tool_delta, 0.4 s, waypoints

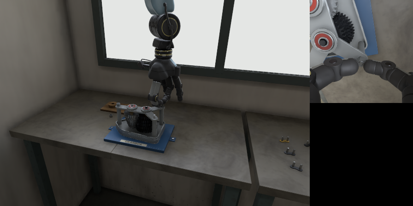R 31 341 712, 0 100 0, 53 0 85, 7, tips 0 -17 158, 30 99 175, 0 13 161, -30 96 176. Camera 463, 0 43 90, 100 -1 0

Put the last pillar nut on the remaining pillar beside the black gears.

R500500499500500500511t500495500i500516490m500505499r500519489
